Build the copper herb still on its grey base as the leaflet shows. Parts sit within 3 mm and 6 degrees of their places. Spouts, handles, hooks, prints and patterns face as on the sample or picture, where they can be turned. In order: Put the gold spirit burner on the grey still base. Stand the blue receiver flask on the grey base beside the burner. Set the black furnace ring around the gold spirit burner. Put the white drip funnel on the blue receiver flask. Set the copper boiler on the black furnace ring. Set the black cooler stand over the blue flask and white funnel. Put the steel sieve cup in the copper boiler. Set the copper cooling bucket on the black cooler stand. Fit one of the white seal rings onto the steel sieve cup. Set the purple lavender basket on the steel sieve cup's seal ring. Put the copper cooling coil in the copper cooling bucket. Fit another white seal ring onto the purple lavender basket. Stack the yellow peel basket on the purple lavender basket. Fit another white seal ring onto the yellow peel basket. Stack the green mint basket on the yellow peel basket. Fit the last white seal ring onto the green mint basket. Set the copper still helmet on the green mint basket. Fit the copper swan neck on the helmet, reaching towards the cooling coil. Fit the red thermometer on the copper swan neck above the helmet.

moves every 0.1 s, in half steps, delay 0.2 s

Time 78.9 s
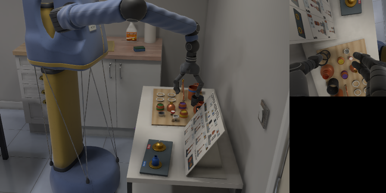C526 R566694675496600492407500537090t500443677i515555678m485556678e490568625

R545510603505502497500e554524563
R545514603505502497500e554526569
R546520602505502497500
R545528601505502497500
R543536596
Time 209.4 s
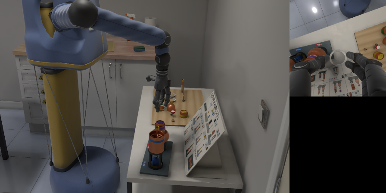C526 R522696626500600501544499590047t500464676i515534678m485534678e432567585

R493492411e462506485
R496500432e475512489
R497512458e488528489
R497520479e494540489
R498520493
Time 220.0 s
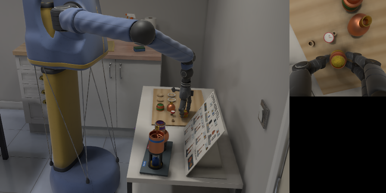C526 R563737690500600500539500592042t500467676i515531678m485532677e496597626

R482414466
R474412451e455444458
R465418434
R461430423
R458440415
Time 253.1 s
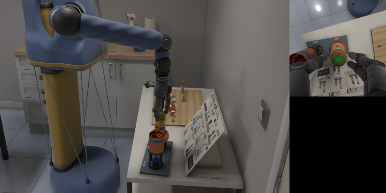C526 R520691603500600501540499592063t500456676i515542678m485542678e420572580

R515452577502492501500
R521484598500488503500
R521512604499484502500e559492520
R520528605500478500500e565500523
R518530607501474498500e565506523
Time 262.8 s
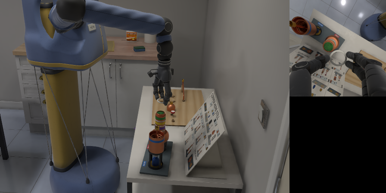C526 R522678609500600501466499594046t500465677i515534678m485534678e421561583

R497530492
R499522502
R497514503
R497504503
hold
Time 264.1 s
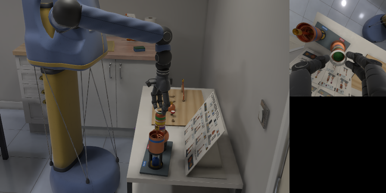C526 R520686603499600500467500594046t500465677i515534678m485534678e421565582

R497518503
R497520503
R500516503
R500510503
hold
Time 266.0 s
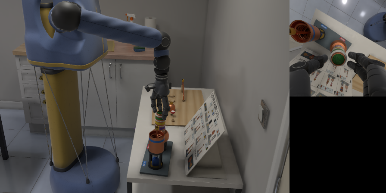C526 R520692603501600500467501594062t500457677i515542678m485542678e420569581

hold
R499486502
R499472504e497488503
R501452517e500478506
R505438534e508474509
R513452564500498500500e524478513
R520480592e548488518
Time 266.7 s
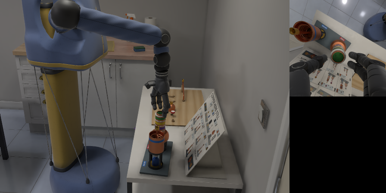C526 R521685605502600500467501594062t500457677i515542678m485542678e420564582

R525504605502496501500e564496521
R524518606502496501500e564498521
R522524605500496500500e567502524
R520524605500494500500e570506527
R520524605502494501500e573508529
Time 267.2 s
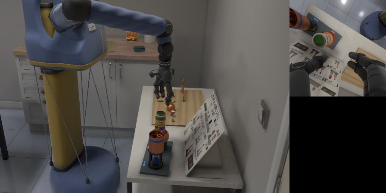C526 R527683629501600500464501593062t500457677i515542678m485542678e436561588

R521524604502494501500e573508532
R522524605e574514533
R522526605501496498500e575514539
R522526605501494498500e575512542
R521526604500494500500e577516546
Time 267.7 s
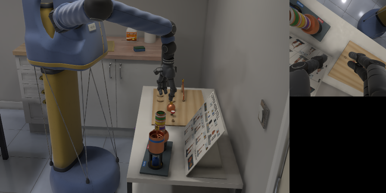C526 R533691656500600499460501592062t500457677i515542678m485542678e457562598

R521524604500494500500e577520549
R521526604502494501500e574520552
R524524603503494500500e573520556
R522528602501496498500e570526556
R519536599500496500500e570530559
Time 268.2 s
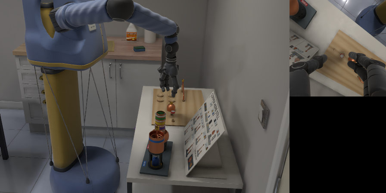C526 R540698683500600499455500589062t500457677i515542678m485542678e478565613

R519548594500494500500e568538559
R518562580e560548553
R513574562e551560545
R507568538501498498500e533554526
R501556520e519546514
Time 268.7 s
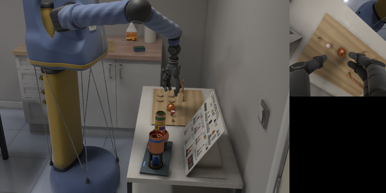C526 R545712707499600499451500587062t500457677i515542678m485542678e496576630

R500534506
R499516502
R497504503
hold
hold
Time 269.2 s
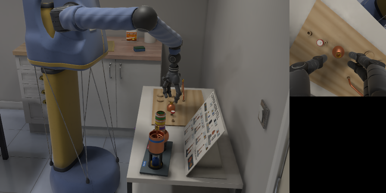C526 R546723710500600500451500587062t500457677i515542678m485542678e499582631

hold
hold
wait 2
R499508502
R499520502
R499540502
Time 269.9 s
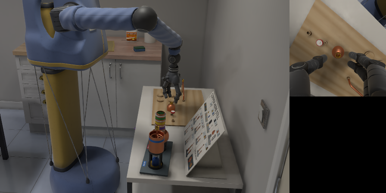C526 R546724710500600500451500587062t500457677i515542678m485542678e499583631

R499554502
R499554502e511540509
R499540502
R497526503
R496514502
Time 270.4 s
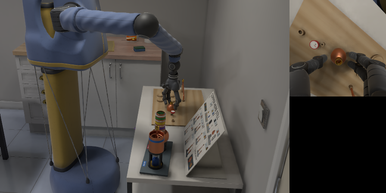C526 R546736710500600500451500587062t500457677i515542678m485542678e501591633

R499502502
hold
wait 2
R499498502t500505500i500495500m500495500
hold
Rt500505500i500495500m500495500
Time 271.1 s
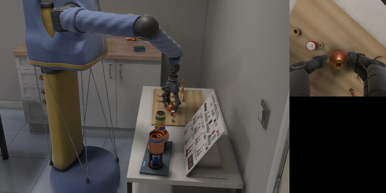C526 R546738710500600500451500587061t500458677i515542678m485541678e501593633

Rt500506500i500494500m500495500
Rt500506500i500494500m500495500
Rt500506500i500494500m500495500
Rt500501500i500499500m500499500
Rt500506498i500496499m500496499
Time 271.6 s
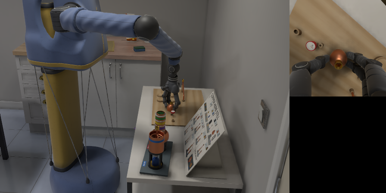C526 R546738710500600500451500587046t500465677i515534679m485535679e501593633

Rt500511497i500492498m500492498
Rt500515495i500488497m500489497
Rt500514496m500489497
Rt500514496i500488497m500488497
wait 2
R499486502
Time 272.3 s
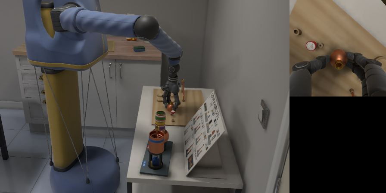C526 R546738710500600500451500587044t500467676i515533678m485534678e501593633

R499472502
R498448499
R497426495e485454487
R493410483500502500500e474438478
R489402467499504502500e464434468
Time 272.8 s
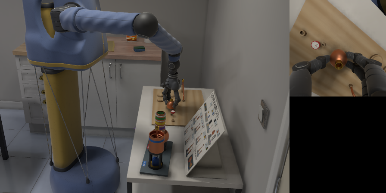C526 R546729709500600500451500587044t500467676i515533678m485534678e499586631

R485408447499504502500e450442454
R483420432499504502500e439450442
R480436416500504500500e432462438
R477450408502506501500e428470437
R477458402499506502500
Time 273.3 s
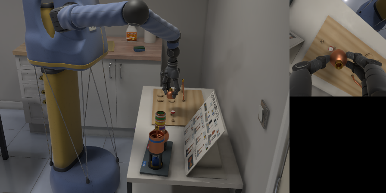C526 R542707693501600500454500589044t500467676i515533678m485534678e484570618

R477462402499504502500
R475462404499504502500
R477462402499506502500e423486446
R475462401499506502500e422480453
R475462401500506500500e421482457
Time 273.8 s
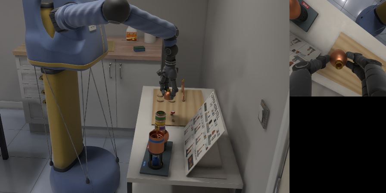C526 R536697667500600500458500591044t500467676i515533678m485534678e463565601

R477462402e422492458
R477462402497504500500e424494460
R477464402497506500500e431498466
R477462402497506500500e433498470
R477460402499506502500e432498472
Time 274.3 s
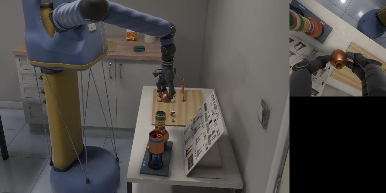C526 R529688640500600500463500593044t500467676i515533678m485534678e442562590

R474462403499504502500e436500476
R477466402497504500500e439500478
R475470407e446502482
R481480422e459506486
R486492440499502502500e472508489
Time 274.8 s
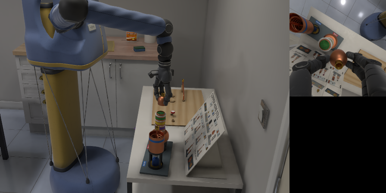C526 R523679613500600500466500594044t500467676i515533678m485534678e424561584

R490506462e490512494
R495516482e498512496
R497518495
R499510502498500499500
R497504503
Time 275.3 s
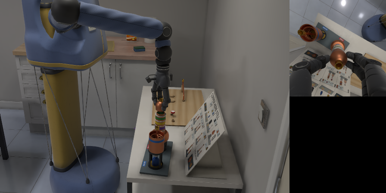C526 R520682603499600500467499594044t500467676i515533678m485534678e420563582

hold
hold
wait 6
R499494504
hold
hold
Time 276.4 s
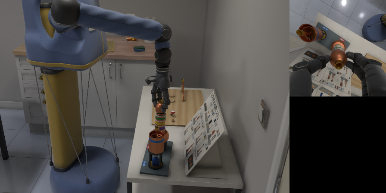C526 R520683603500600500467500594044t500467676i515533678m485534678e420564582

hold
R499504504502500501500
R499510504
R500514503
R499514502
R499512502501500498500
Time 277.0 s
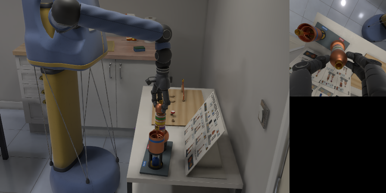C526 R520684603499600501467499594044t500467676i515533678m485534678e421565582

R499506504
hold
hold
R499496502
hold
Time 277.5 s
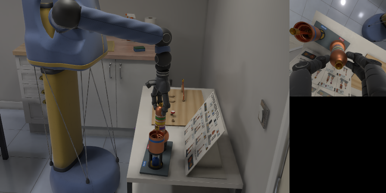C526 R520687603500600502467498594044t500467676i515533678m485534678e421566581

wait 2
Rt500507499i500494499m500494499
Rt500501500i500499500m500499500
Rt500499500i500502500m500502500
Rt500498500i500503500m500503500
Rt500497500i500504500m500504500
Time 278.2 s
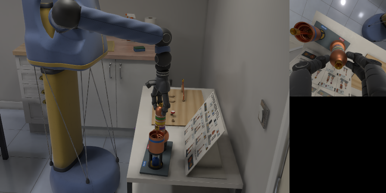C526 R520687603500600502467498594046t500466677i515534678m485534678e420566581

Rt500492500i500507500m500507500
Rm500505500
hold
hold
hold
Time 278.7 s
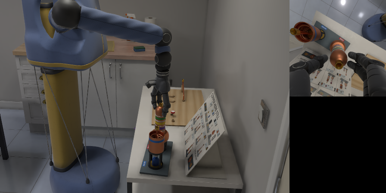C526 R520687603500600502467498594061t500457677i515542678m485541678e420566581

R497492503
R497484503
R499470504
R500452503e498480506
R500442503
R497446503
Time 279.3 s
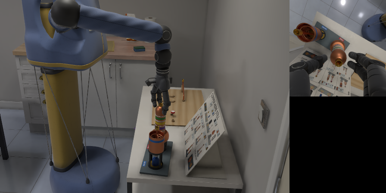C526 R520681603500600502467498594062t500457677i515542678m485542678e419563582

R497460503
R500478503
R500488503
hold
hold
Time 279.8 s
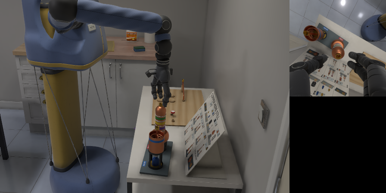C526 R520673603500600502467498594062t500457677i515542678m485542678e418560582

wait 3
R499484504t500509500i500491500m500491500
R501472511t500512500i500488500m500488500
R510464538500498500500t500512500i500487500m500488500
R518468564500496500500t500512500i500487500m500488500e532478515
R527486588500490500500t500503499i500497499m500498499e545482518
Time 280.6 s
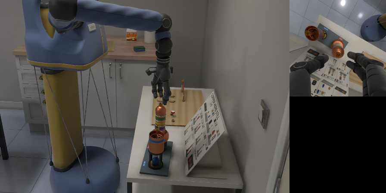C526 R521670604500600502467498594044t500466677i515533678m485533678e419558583

R531508601501486498500t500507498i500494498m500494498e554494518
R531526607504482498500t500501500i500499500m500499500e555504516
R529530603505480497500t500506499i500495499m500495499e555508516
R529534603507476495500t500509498i500492499m500493499e553514515
R529534603508474494500t500499500i500500501m500501500e555516516
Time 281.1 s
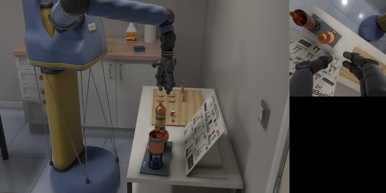C526 R529670629501600503456498590027t500475676i515524678m485525677e433555589

R531532604508474494500t500503500i500498500m500498500e558518519
R531532604507474495500t500496502i500503501m500502501e561520522
R531534604507472495500m500500501e563520526
R531534604507472492500t500497501e563520528
R529534603507474492500e563524528
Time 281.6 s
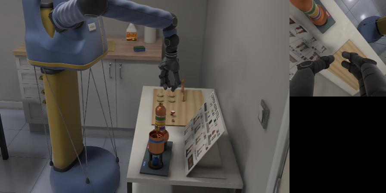C526 R538680656503600508436495577021t500478676i515521678m485522677e451558596

R529532603507474495500e566522534
R529532603507474495500e568526538
R531532604507474495500e568526541
R532532603508474494500e565528541
R531534601507474492500
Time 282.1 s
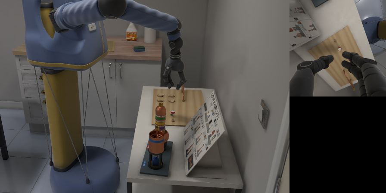C526 R545689680504599514420495560023t500476676i515523678m485523678e466561605

R531534601505472494500
R531534604505472494500
R531532604507474495500e563530555
R531532601507474495500e561528558
R531532601505474494500e559532560
